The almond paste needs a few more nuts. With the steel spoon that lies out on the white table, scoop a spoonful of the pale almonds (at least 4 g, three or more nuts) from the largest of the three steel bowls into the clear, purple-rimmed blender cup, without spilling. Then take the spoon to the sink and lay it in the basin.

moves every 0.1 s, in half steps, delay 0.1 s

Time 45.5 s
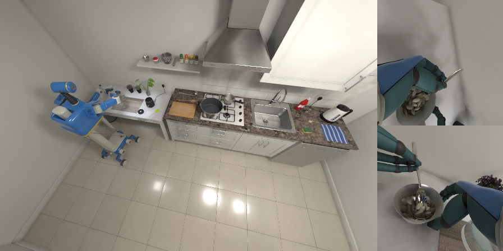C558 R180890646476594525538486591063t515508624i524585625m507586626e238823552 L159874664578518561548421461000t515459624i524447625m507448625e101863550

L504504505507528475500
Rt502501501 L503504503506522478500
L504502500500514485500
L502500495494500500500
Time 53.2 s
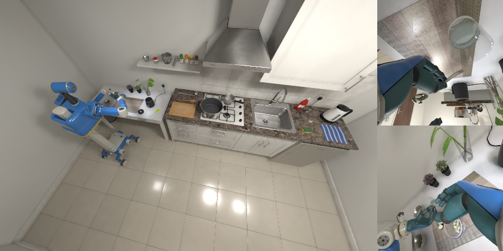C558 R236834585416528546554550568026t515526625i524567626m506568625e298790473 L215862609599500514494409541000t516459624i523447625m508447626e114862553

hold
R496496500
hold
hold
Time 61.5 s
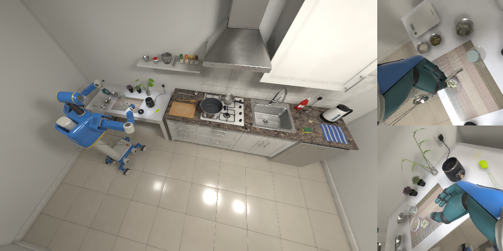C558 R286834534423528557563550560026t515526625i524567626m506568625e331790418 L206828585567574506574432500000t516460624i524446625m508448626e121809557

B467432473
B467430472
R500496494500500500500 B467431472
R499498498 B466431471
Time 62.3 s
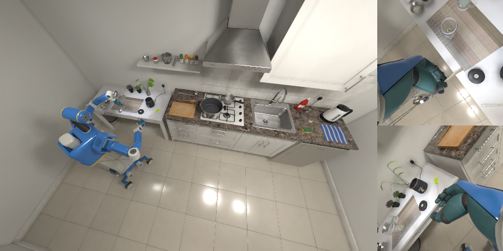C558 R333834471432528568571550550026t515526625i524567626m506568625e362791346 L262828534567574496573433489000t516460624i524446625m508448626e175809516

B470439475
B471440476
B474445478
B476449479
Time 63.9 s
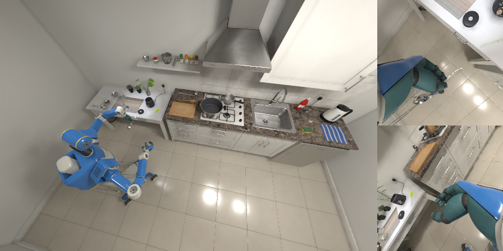C558 R374834395444528578578550537026t515526625i524567626m506568625e382791267 L314828469566573485570432477000t516460624i524447625m508448626e225809465

B519482496
B523478495
B527474494
B532470492
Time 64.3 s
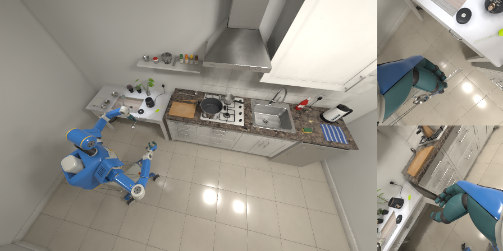C558 R386834394445529579579550536026t515526625i524567626m506568625e390791266 L327828469566573484570432476000t516460624i524447625m508448626e237809466

B535467491
B539464491
B542460490
B546456489
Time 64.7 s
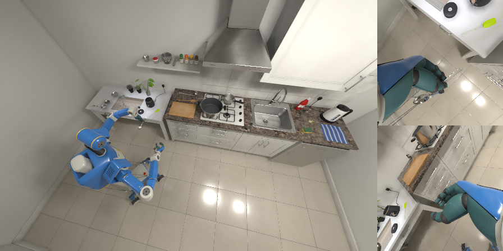C558 R407834392447528580579550534026t515526625i524567626m506568625e408791264 L350828468566573482569432474000t516460624i524447625m508448626e260809467

B548454489
B551452488
B552451487
B554448487
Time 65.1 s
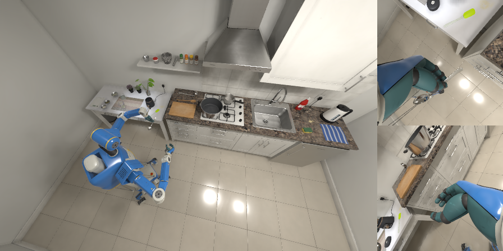C558 R437834387450528582580550531026t515526625i524567626m506568625e432791260 L383828465565574480568433472000t516460624i524447625m508448626e291809468

B556447487
B556446487
B556447486
B556446486
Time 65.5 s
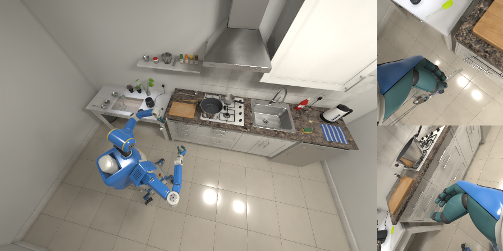C558 R466834382453528583581550529026t515526625i524567626m506568625e461791254 L414828462564574478567432470000t516460624i524447625m508448626e327809468

B556447487
B555447487
B554449487
B553449487
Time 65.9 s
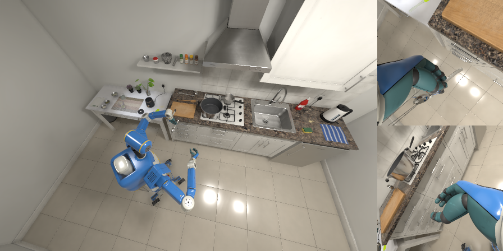C558 R504834374456528585583551525026t515526625i524567626m506568625e489791247 L456828456563574475566433467000t516460624i524447625m508448626e363809466

B550452488
B548454488
B547456489
B543459490
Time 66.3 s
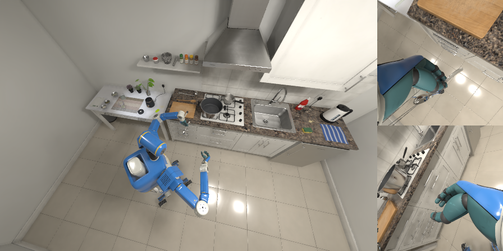C558 R534834366459528587583551523026t515526625i524567626m506568625e515791240 L488828449562574473565433465000t516460624i524447625m508448626e397809463

B540462490
B537465491
B532470492
Lt500481492m497512493 B528474493
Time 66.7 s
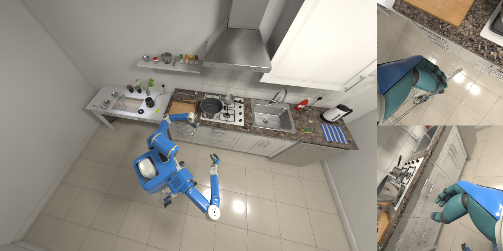C558 R557834359462528588584551520026t515526625i524567626m506568625e536791233 L514828444561574472564433463000t516460624i524447625m508448626e424809459

B524478494
B520481496
B515486497
B510490498
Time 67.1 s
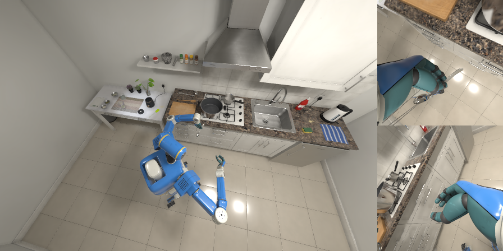C558 R569834355463528589584551519026t515526625i524567626m506568625e548791229 L527828441561574471563433462000t516460624i524447625m509448625e440809457

B505495498
B503497499
B504496499
B508492498
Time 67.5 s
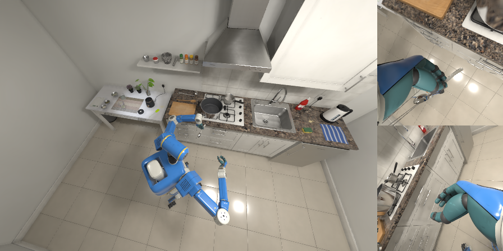C558 R573834354463528589584550519026t515526625i524567626m506568625e551791228 L532828440561574471563433462000t516460624i524447625m509448625e445809456

B513487497
B518483496
B523478495
B527474494
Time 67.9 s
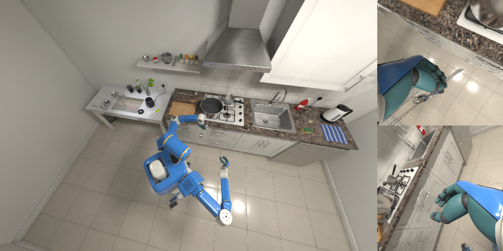C558 R581834352464529589585550518026t515526625i524567626m506568625e557791226 L540828438561573470563432461000t516460624i524447625m509448625e452809455

B531470493
B534467492
B538463491
B541460490
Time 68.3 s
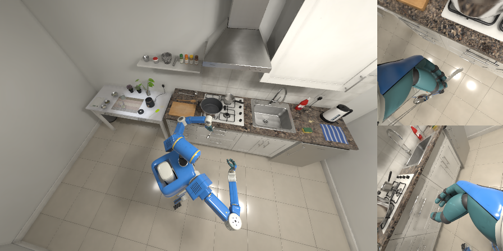C558 R599834345466528590585550516026t515526625i524567626m506568625e572790220 L560828432560574469562432460000t516460624i524447625m509448626e472809451

B545457489
B548454489
B550451488
B551449488
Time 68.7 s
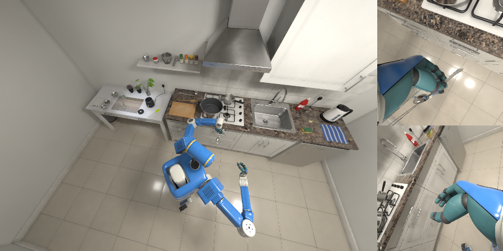C558 R625834335469529591585550513026t515526625i524567626m506568625e593791211 L589828423559573467560432458000t516460624i524447625m509448626e500809445

B553449487
B555447487
B556445487
B555445487
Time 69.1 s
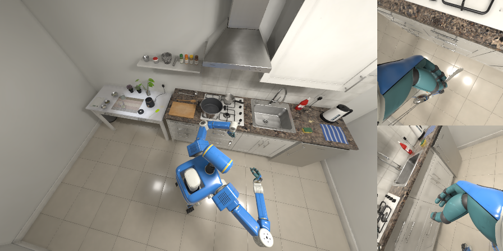C558 R656834322472528592586550510026t515526625i524567626m506568625e619791199 L623828411558574465559432456000t516460624i524447625m509448626e534809437

B555446487
B556446487
B555446487
B553448487
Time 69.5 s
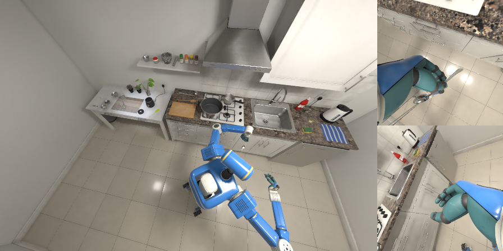C558 R683834309475528593586550507026t515526625i524567626m506568625e646791186 L653828399556574463558432454000t516460624i524447625m509448626e570809427

B552449487
B551450488
B548453489
Lt501480492m496513493 B545456489
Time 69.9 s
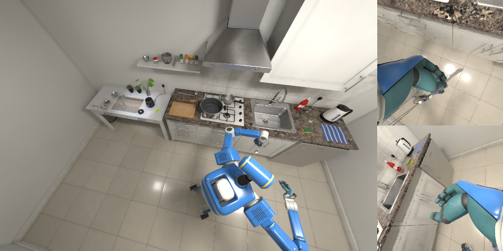C558 R716834292479528594586551504026t515526625i524567626m506568625e670791173 L689828383555574461556433452000t516460624i524447625m509448626e603809416

B543458489
B540462491
Lm499510495 B536465492
B532469492
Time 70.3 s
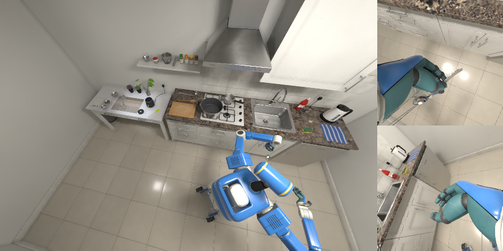C558 R736834280482528594586551502026t515526625i524567626m506568625e690791161 L712828372554574459554433450000t515459624i524446625m505448626e630809406

B528472493
B525476494
B520481495
B516485496
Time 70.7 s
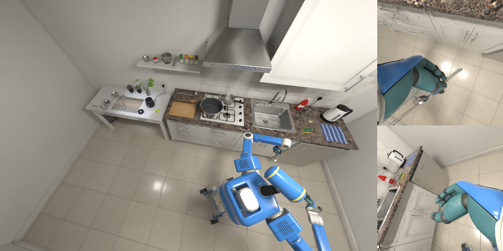C558 R753834270484528595586551500026t515526625i524567626m506568625e703791152 L731828363553574458553433449000t515459624i524446625m504447626e648809399

B511490498
B506495499
B503498499
B506500500
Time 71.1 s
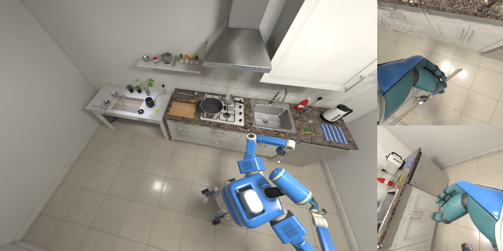C558 R758834267484528595586551499026t515526625i524567626m506568625e709791149 L737828360553574458553433448000t515459624i524446625m504447626e656809396

B514501500
B523502500
B531502500
Lt501481492 B539502500
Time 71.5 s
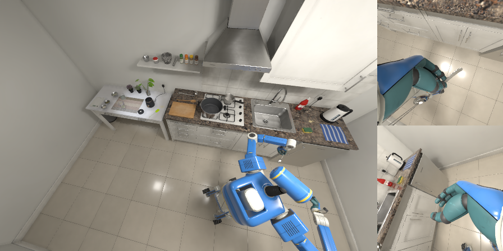C558 R763834270484528595586550499026t515526625i524567626m506568625e713791151 L742828363553574458553432449000t515459624i524446625m504447626e660809398

B547503500
B554504500
B559504500
B564504500
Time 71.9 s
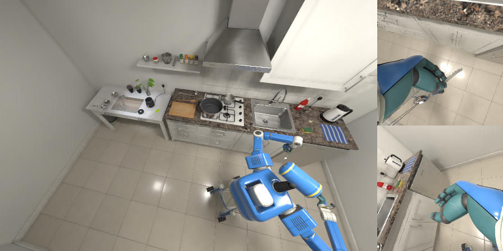C558 R782834278484528595586550499026t515526625i524567626m506568625e730791158 L760828370553574458553432448000t515459624i524446625m504447626e677809405

B567504500
B571505500
B573505500
B575505500
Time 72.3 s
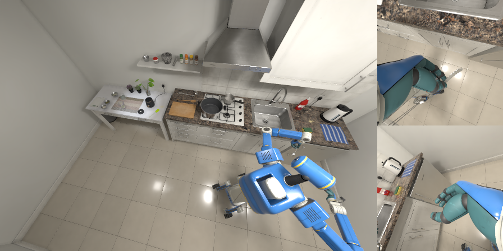C558 R808834289484528595586550499026t515526625i524567626m506568625e755791169 L786828382553574458553433449000t515459624i524446625m504447626e702809416

B576505500
Lt500481492 B575505500
B574505500
B572504500
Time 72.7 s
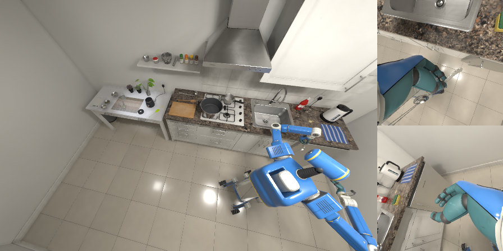C558 R836834301484528595586551499026t515526625i524567626m506568625e783791181 L815828394553574458553433449000t514459624i524446625m504447626e731809428

B567504500
B562504500
B558504500
B553503500
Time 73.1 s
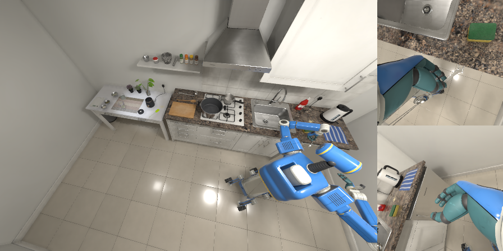C558 R859834311484528595586551499026t515526625i524567626m506568625e809791192 L838828403553574458553433449000t514459624i524446625m504447626e757809439

B546503500
B538503500
B531502500
B523501500
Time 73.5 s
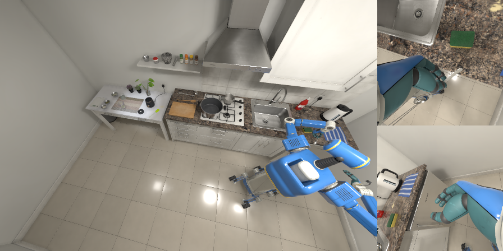C558 R879834319484528595586551499026t515526625i524567626m506568625e827790200 L857829412552574458553433449000t514459624i524446625m504447626e774809447

B514501500
hold
hold
hold
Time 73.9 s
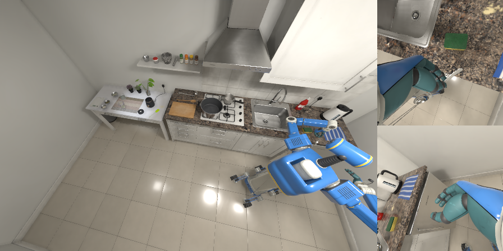C558 R883834321484528595586551499026t515526625i524567626m506568625e833790203 L862828414552574457553433449000t514459624i524446625m504447626e781809449

L477498512500504500500e475486512
L460504529501508502500e443466525
L436508550501514502500e411454531
L418508559501516502500e395458527
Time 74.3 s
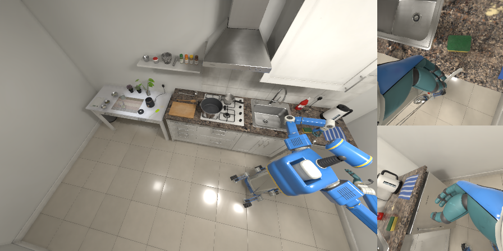C558 R883834321484528595586551499026t515526625i524567626m506568625e833791203 L856829417551574456551433446000t514459624i524446625m504447626e775806452

L405510564503518501500
L405508564503520503500
L408510565501520504500
L410512564501518504500
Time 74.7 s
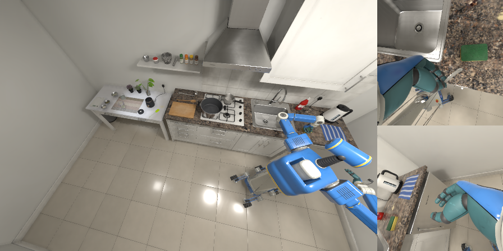C558 R882834321484528595586550499026t515526625i524567626m506568625e833791203 L840831429545575452545434440000t514459624i524446625m504447626e752797456

L414510560501518504500e403438483
L420508554503518503500e417480482
L418510554503518503500t499482492i498508497m501511494e425522480
L412512561501518504500e429542479
